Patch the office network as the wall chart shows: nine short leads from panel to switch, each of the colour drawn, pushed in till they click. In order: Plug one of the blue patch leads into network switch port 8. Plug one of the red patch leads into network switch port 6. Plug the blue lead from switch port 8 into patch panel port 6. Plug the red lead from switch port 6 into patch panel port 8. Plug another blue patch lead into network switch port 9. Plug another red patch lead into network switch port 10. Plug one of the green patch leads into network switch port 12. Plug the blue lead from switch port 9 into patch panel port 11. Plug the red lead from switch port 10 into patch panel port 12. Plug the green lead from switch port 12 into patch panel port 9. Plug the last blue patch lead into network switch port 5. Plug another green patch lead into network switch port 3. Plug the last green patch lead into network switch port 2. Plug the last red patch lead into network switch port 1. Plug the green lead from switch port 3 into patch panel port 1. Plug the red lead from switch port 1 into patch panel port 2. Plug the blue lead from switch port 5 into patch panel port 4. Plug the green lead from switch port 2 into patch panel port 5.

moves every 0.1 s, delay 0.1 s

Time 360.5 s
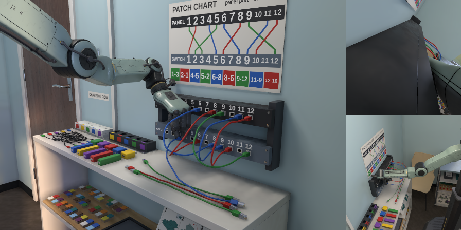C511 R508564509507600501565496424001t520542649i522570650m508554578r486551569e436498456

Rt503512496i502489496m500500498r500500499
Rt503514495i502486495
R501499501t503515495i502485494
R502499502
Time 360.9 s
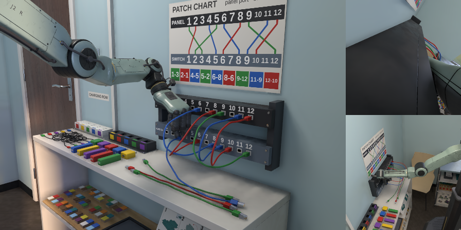C511 R508564509507600501565496424000t519542648i521570650m508554576r486551568e436497456

R503500503i503485495
R503500503
R503500503
R503500503
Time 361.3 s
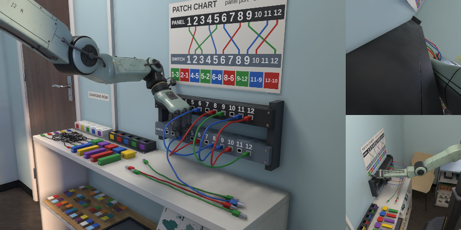C511 R508564510508600502565496424000t519543648i522570650m508554576r486551568e437495457

hold
hold
R501500501t504511497i501488496
R500500499501500500500t501504499i500496499
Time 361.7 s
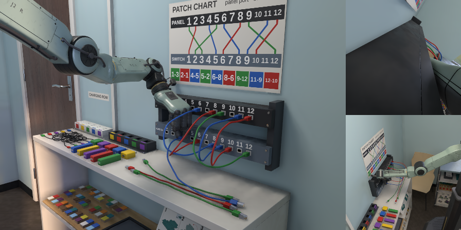C511 R509564510508600502565496424000t519543648i522571650m508554576r486551568e437496457

R500501499504500497500t500499500i500501500
R499501498506499494500
R497501497507499492500t501499500i501501500
R497501496508499492500
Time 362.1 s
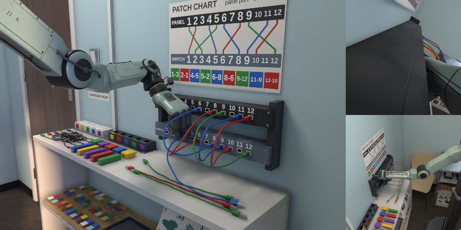C511 R508565510516598511565497424003t518541648i522572650m508554576r486551568e432507450

R498502496509498492500t500497500i500503500
R497504496512498488500i499503500
R496505495515498485500t500497500
R495505494517497483500t500498500m500499506r500498505
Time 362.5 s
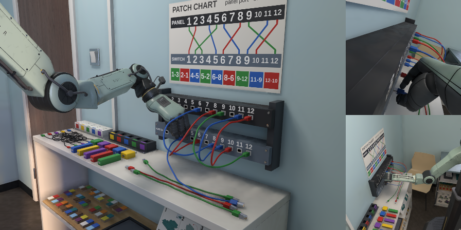C511 R508566509532590528567499426007t519538648i522575650m508554576r486551568e423522438

R495505494519496481500t501498500m500499507r500497507
R496505495519496482500m500499505r500497508
R497504497512498488500i499501500m500500507r500499507
Rm499500506
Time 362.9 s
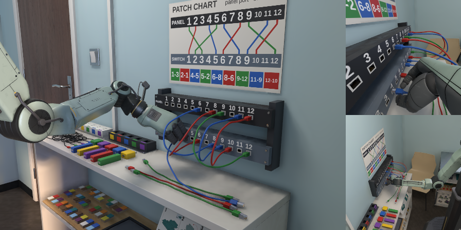C511 R507567508549571550571500429009t519536648i521576650m508552583r486548577e414533423

R500500501501500499500m499500506
Rr500500501
R500500499i500497500m500500502r500500501
Rt500504501i501494500
